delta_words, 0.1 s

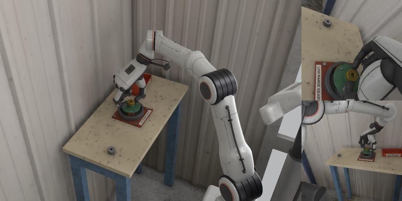R -63 1079 1246, 2 100 0, -84 1 -54, 21, tips 25 37 155, 26 96 156, 9 63 94, -15 60 82, -31 58 74. Camera 1880, 1 65 76, 100 -2 0

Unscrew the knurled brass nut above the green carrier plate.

R right 2 away 1 cw 22 open 1t499499500i499501500m500500509r500497509l502496505
